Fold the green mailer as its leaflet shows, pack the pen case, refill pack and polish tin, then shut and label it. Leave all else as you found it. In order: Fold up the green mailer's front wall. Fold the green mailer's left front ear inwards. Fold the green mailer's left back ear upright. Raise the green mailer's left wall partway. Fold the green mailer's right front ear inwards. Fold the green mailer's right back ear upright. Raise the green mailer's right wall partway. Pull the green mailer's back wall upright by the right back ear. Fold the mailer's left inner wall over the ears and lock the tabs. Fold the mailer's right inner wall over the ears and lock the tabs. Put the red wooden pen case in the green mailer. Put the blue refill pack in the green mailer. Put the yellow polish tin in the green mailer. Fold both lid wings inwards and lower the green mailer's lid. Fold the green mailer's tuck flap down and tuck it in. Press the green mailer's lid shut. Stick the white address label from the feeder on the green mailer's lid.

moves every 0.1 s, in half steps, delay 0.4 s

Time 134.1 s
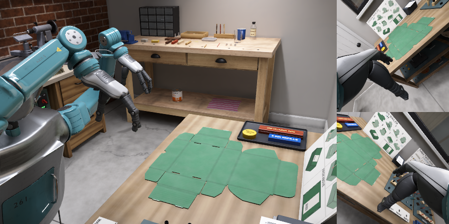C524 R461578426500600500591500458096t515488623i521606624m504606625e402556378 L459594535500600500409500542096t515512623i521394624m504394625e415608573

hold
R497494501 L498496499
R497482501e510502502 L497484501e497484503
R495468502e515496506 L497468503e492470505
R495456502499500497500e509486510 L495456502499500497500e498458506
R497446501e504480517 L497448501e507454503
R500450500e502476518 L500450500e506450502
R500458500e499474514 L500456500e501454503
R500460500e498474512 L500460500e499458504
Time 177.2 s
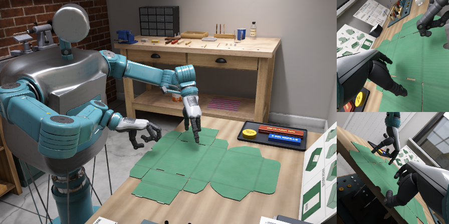C524 R476629482543590495589457489027t516518606i516576608m506544574e427582415 L513626497500600500469500595062t515506624i515401625m506457574e494603587

R498522499 L498528499
R500522500 L498524499
R500522500 L500522500
R503522499 L499524502
R503522499e501508503 L501530503
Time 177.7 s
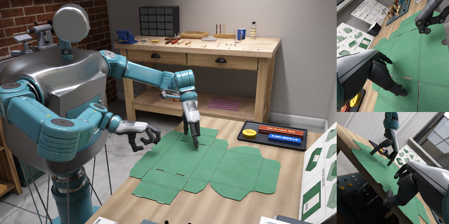C524 R475632482543590495589456490027t516518606i516576608m506544574e426585415 L513632497500600500469500595062t515506624i515401625m506457574e493606588

R503514499
L500530504t501497501
hold
Lt501496501
hold
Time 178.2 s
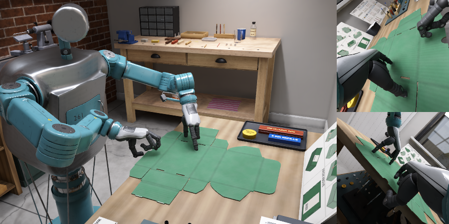C524 R475638482543590495589456490027t516518606i516576608m506544574e426588415 L512634497500600500469501595064t515508624i515401626m506457574e492607588

Li500499500
R504500500 Lt501496501
hold
R504500500 Lt501495501i500498499
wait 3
R510504495 Lt501494501
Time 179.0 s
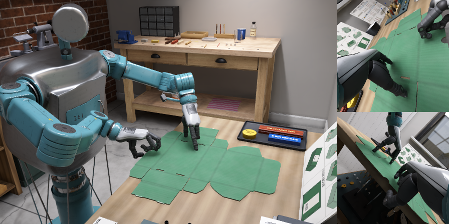C524 R475638482543590495589456490027t516518606i516576608m506544574e426588415 L512634497500600500469500595063t515507624i515401626m506457574e492607588

R518508492 Li500499500
R521506491
R521502491
R516496493 Lt502494501
R507492498
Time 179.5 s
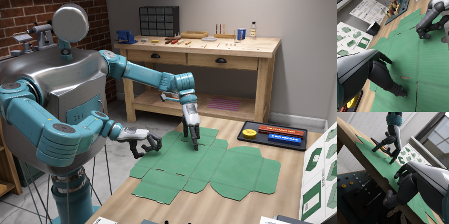C524 R477639481543590495589456490027t516518606i516576608m506544574e426588415 L512634497500600500469500595063t515507624i515400625m506457574e492607588

R505486498500500506500 Lt502493501
R508480497502500511500e503468499 L501530503500498500500i500500499
R515474495502500518500 Lt502493502i500501500
R519472495502500522500 Li500501500
R523470492503500520500 Lt502492502
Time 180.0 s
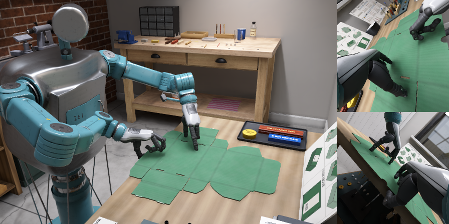C524 R480638480543590495590457490027t516518606i516576608m506544574e425587414 L512634497500600500469500595063t515507624i515400625m506457574e492607588

R525470490502500518500 Li500501501
R530470488502500511500
R533472487t499502499
R533476481
R532480478 Li501501500
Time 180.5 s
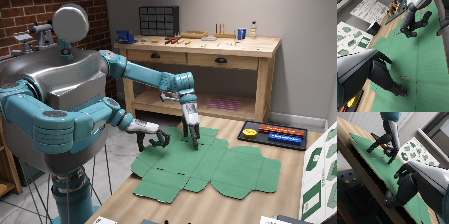C524 R482631479528596497596472490029t517516607i516576608m506544574e425578413 L513634497501600500468500595063t515506624i515400625m506457574e492607588

R523490485
R512496492
Rt498502499 Li502502500
Li502503501
R506500496 Lt502492501
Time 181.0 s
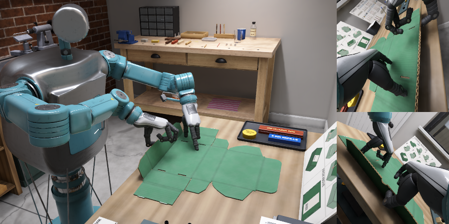C524 R489625475524597498596476490028t517517607i516576608m506544574e423573412 L513634497500600501468500595063t515506624i514400625m506457574e493607587

R514500492500498500500
R522498487t498502498e496492499
R530498484500498500500e499490502 Li501504501
R537498482t497502498 Lt501492502
R540502481499500502500
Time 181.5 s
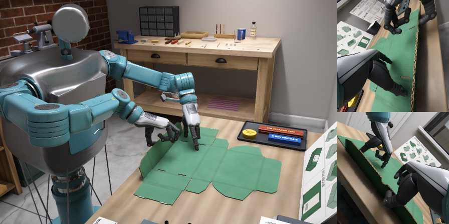C524 R490625475524597498596476490028t517517607i516576608m506544574e423573412 L513634497500600501468500595063t515506624i515400625m506457574e493607587

R540508481499500504500
R534514485500500504500 Li502504502
R527516487
R521518489499500502500 Li503505501
R519518490499500502500 Lt500492501
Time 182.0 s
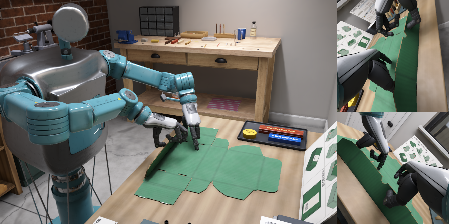C524 R497625471524597498597476491027t516518606i516576608m506544574e423572412 L513634497500600500468500595063t516506624i514400625m506457574e493607587

hold
R509512493 Lt499492501
Li503505502
Rt499500500
Li503506502
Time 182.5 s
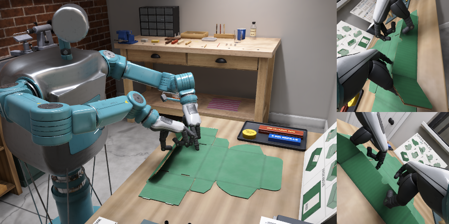C524 R501627469521598498597479491027t515518606i516576608m506544574e425573413 L513634497500600500467500595063t516506625i515400625m506457574e493607587

hold
R504508495 Lt498492502
R494496500499496497500t500500499
R480486507500492496500
R465488512500494496500e482490485 Lt498492501
R456498515e488494491 L497528503
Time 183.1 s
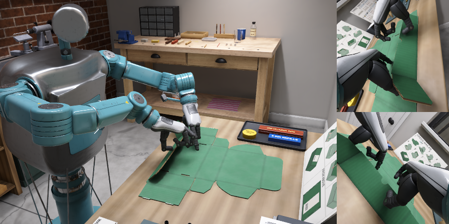C524 R502627469521598498597479491027t515518606i516576608m506544574e425573413 L513634497500600500467500594063t516506624i515400625m506457574e493607587

R456510515t500499500e492502493 L499514502
R463514513e497506497 L499498502500500500500t498492501
R477490510 L500484500i502506502
R487466506 L500474500t499496500
R495472502 L500478500t501504499i499499499
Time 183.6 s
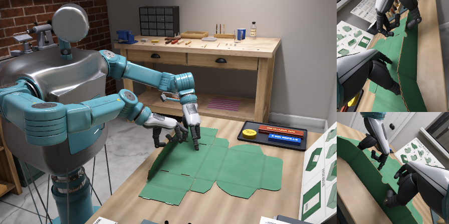C524 R495624472524597499597476495027t516518606i516576608m506544574e422572411 L513634497500600500467500594062t515506625i515401625m506457574e492607587

Lt501507499i498496498
hold
hold
hold
Lt501501500
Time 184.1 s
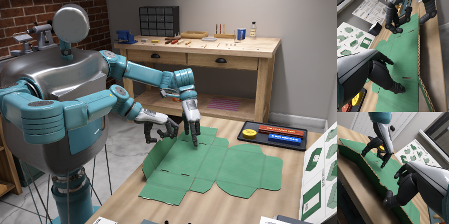C524 R489621474524597499597476495027t516518606i516576608m506544574e421570410 L513630497500600500467500594053t514499625i517406627m506457574e493605587

R500502500
R497502501 L500504500
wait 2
R501502498
hold
R501486498500498500500t500494505i499505505 L500486500t500495500i500498499
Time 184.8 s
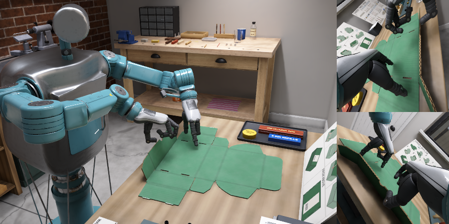C524 R488621474524597499597476495027t516518606i516576608m506544574e421570410 L513630497500600500467500594060t515506624i516406627m506457574e493605587

R501456496t500490512i499511513 L500462500t500490499i500503498
R506448485499490504500t499487516i499512516 L500446500t500489496i500504499
R511464466498480510500t498484512i500515511e463468479 L500442500t500489490i500503497
R517484451497472514500t500487507i500512505 L494444498500498500500t501488483i500506490
R518494447496470516500t501493502 L485448494496492499500t501490486i500510483
R518498447498468516500t501497500i500502500 L473462492495484496500t500496492i501511484
R520500450497468514500 L464480488493478495500t499498499i500503498
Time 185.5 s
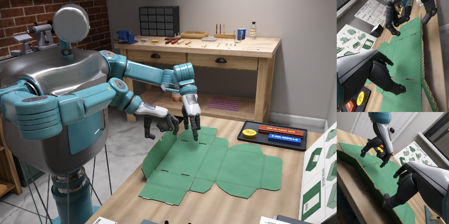C524 R489614473523597499597477498043t516508618i515588621m506544574e418566409 L513623497500600500467500594049t515497624i516410626m506457574e495602586

R520506450498470512500 L456494485491476495500t500492498i500505503m500500498
R518516449497470514500 L456502487491476495500t499500500i500500499m500499500
R515532456498474512500 L456504487491474495500t500495499i501507494m500500499
R511554472497482507500t500499500 L455504484491474495500t501492498i502511492m500500497
R505564487499490504500e508526501 L455506484491474495500t501502499i500499498m500500501
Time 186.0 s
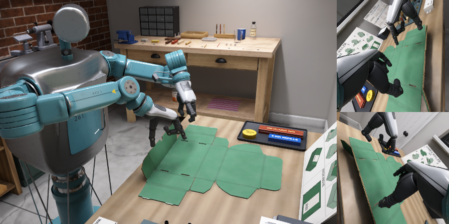C524 R493612459509600501596491526061t516496624i515599626m506544574e410563405 L508611495503600497457504590030t516484608i516422610m506457574e496598583

R501562496 L456504487490474494500
R500552500 L456506487490474492500
R500544500 L456510485492474493500
R500534500 L465520486493480495500e494510461
R500524500 L480540492496488499500e492518486
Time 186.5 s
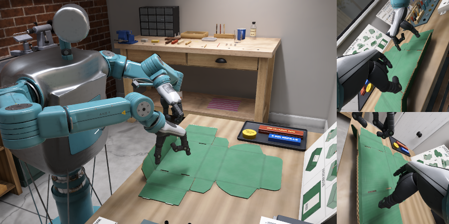C524 R496622450500600500590500544062t515494624i515599625m506544574e412569404 L496612491510599490437514576018t516476606i517431606m506457572e495601577

R499520502 L495550496498494499500
R500520500 L503548497
R498524499 L507544498
R498530499 L508544497
R497532497t500502501i501501500 L508536497
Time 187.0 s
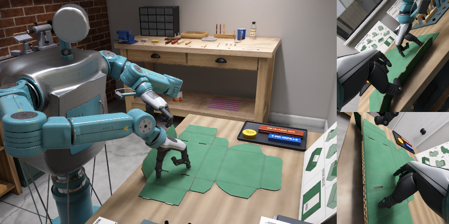C524 R496633450500600500590500544062t515494624i515599625m506544574e412574404 L486617488518597485424523561028t517483606i516424608m506456574e493605568

R497532497 L505518498
Rt500503501
Rt501503501
Rt501504501i502503499
L517506496m500500503
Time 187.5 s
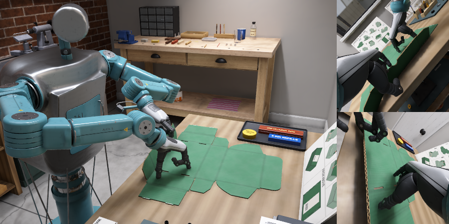C524 R497634450501600500590499544063t515492624i514598626m506544574e413575404 L487627487519597484424525560028t517483606i516424608m506456573e491611572

L544496487
Rt501505501 L559490482500500500500m499501503
Ri501502500 L559486480m499500503e509478504
Rt501506501 L552490482m500500501
L550496483499500502500t499500500m500500499
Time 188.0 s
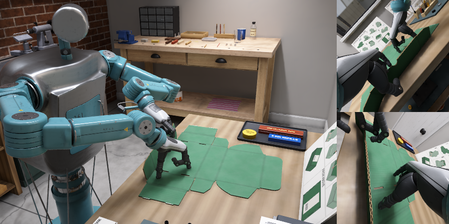C524 R497634450501600500590499544064t515492624i515599625m506544574e413575404 L489627487519597485424524560028t517483606i516424608m507456573e491611572

Rt501506501 L548506482501500503500t499499500
L543516483503500503500m500500499
Rt501507501 L536524486503500503500t498498499
L528528489503500503500
Ri502499501 L523532492t498498499
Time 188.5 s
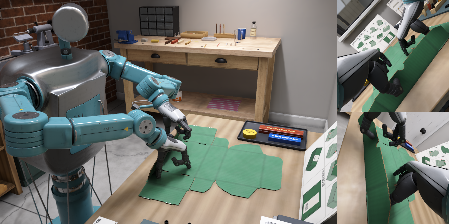C524 R497634450500600500590500544064t515493624i515600625m506544574e413575405 L503625482518597485424523561029t517484607i516424608m506457575e493607572

Rt500508502 L517532494503498503500t498498499
Ri502498501 L514532497
L514534497501500503500
Rt501506501 L514534497
Rt501507501i501495501m500500499 L510528497502500501500
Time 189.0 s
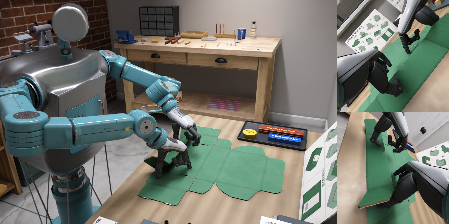C524 R497634450500600500590500544064t515493624i514602625m506544574e413575405 L509630479515598488423520561028t516483606i516424608m506457574e493607571

Rt501512502i501490502m500500497
Rt501516502i501486503 Lt499501501
Rt501513502i501488503m500500497 L509520499
Rt501510502i501491502m500500497
Rt501509502i501494502m500500497 Lt499501501
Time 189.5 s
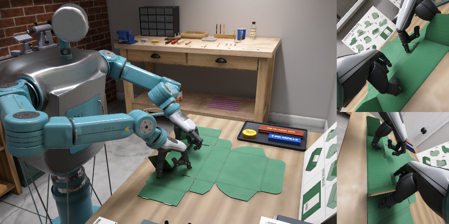C524 R497634450500600500590500544064t515493624i515601625m506544573e414575405 L510633479514598489423518561026t516481606i516424608m506457574e492608570

Rt501510502i501493502m500500497 L510522497500502500500t499502501
Rt501509502m500500497 L512522492500508500500
Rt501511502i501492502m500500497 L510516491501508498500
Rt501514502i501489502m500500497 L506502496499504497500e504494506
Rt501516502i501487502m500500497 L497486501497502497500
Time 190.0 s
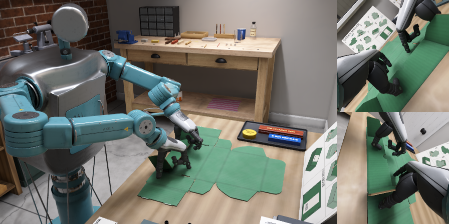C524 R497634450500600500590500544063t514493624i514599626m506544568e413575405 L510633479514598489423518561027t516482606i516424608m506457574e492608570

Rt501517502m500501498 L487472506496502494500
Rt501517502i501488502 L475468510496500494500
Rt501514502i501490502m500501499 L470476512495500496500t499499499
Rt501512502i501493502 L468486511497500497500
Rt501510502i501495501 L470496512499500497500t500499499
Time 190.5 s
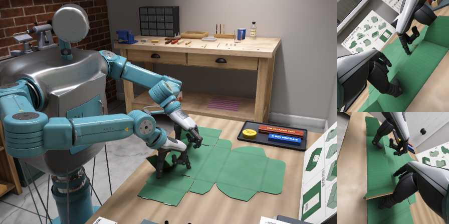C524 R497634450501600500590499544063t514493624i514598626m506544564e413575404 L510630479515598487426520565029t515484607i516424608m506457574e493607571

Rt501509502i501496501m500500501 L475502510
Rt501511502i501494501 L480506507
Rt501514502i501492501 L484506507t501500500
Rt501516503i501491502 L487506506
Rm500500499 L488508504
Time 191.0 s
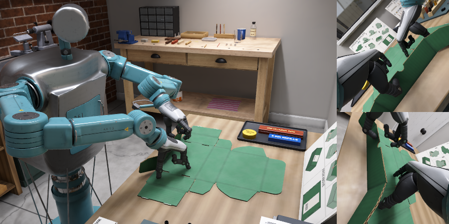C524 R497634450500600500590500544063t514493624i514597626m506545563e413575404 L502624482519597484427525564028t515483606i516424608m506457574e493606573

L488510504
Rt501517502i501490501 L490508503
Rt501519502i501488502
Rt501519502i501487502
Rt501517502i501488502
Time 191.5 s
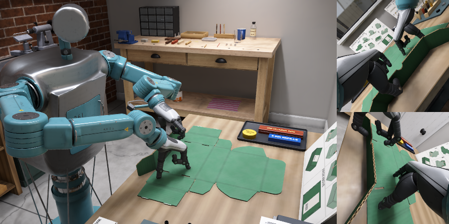C524 R497634450501600500590499544063t515492624i514596627m506545563e413575404 L497626484519597484427525564027t516482606i516424608m506457574e493608574

Rt501515502i501490502
Rt501513502i501492502
Rt501511502i501493501 L503502497
L506504496
Rt501512502
Rt501513502i501494501
Rt501515502i501493501
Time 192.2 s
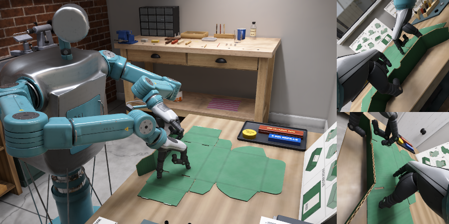C524 R497634450500600500590500544061t515495624i514596626m506545563e413575405 L496626485519597484427524564027t516482606i516424608m506457574e492609574

hold
L504502501
L510502525502492505500e504492519
L517502550503484508500
L519500561505480508500
L518502563507480509500
L519506561507480509500
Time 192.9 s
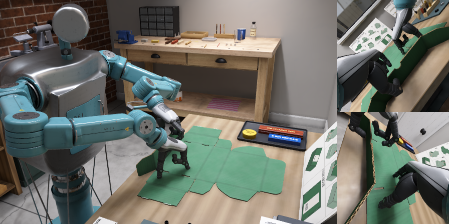C524 R497634450501600500590499544060t515494624i515594627m506545563e413575405 L496626484519597484427524564027t516482606i516424608m506457574e492609574

L517510562507480509500
L509520559507480509500
L507528554505484508500e492502542
L517516534501506503500
L529504513499534497500
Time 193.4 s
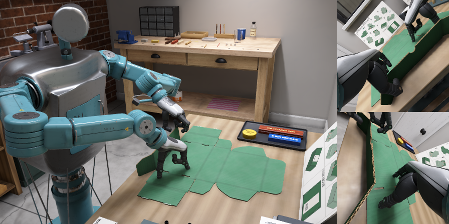C524 R497634450501600500590499544060t515494624i515593627m506545563e413575405 L500627501513599491416516551027t516482606i516424608m506457574e493608584

L534500494495568492500
L537500482490592487500
L537500476485590488500
L538498470486576492500
L533496459488568498500
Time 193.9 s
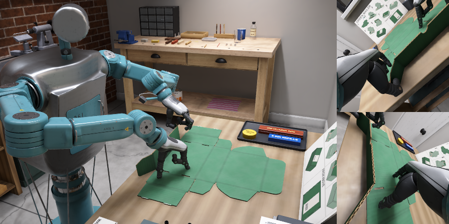C524 R497634450501600500590499544060t515494624i515593627m506545563e413575405 L504630512509599494416511553027t516482606i516424608m506457574e491607598

L525494452490564498500
L516494448494554498500
L505496448500542500500
L494500450504536500500
L485502451507532498500
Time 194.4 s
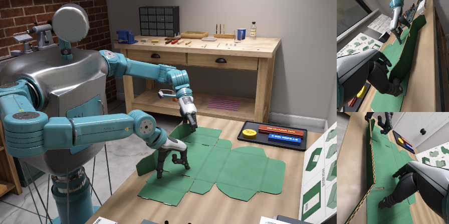C524 R497634450501600500590499544060t515494624i515593627m506545563e413575405 L512630505506597478475523594027t516483606i516424608m506457574e489602608

L477504455507530498500e514490441
L472506461509528499500
L469506469509520499500
L467506474507510498500
L471508482505504498500
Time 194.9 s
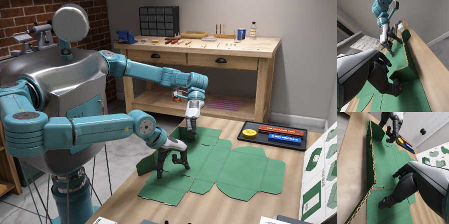C524 R497634450501600500590499544060t515494624i515593627m506545563e413575405 L512629492497597477514523596028t516483606i516424608m506457574e494602590

L475506488505500498500
L482506491
L491502495
L516486504497500501500
L540464513495500502500
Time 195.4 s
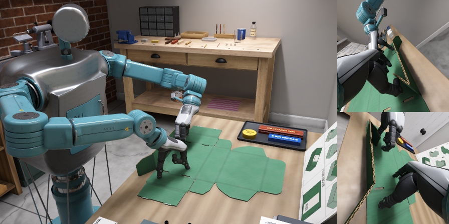C524 R497634450501600500590499544060t515494624i515593627m506545563e413575405 L503630485495599484530516594028t516483606i516424608m506457574e496600581

L549440523492492503500
L550428530492482503500
L565456536495480502500
L582494536497482501500
Rt501513502i501495501 L593516536497482501500e498496516
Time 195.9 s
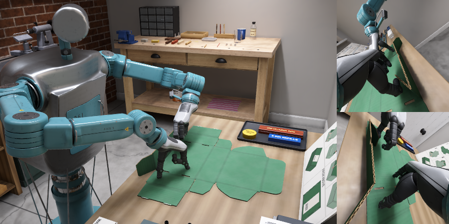C524 R497634450501600500590499544060t515494624i515593627m506545563e413575405 L504626485496599484529517594027t516483606i516424608m506457574e496599581

L594520534498482499500
L587534525498486499500
L580554514500490500500
L572572502
L558576495
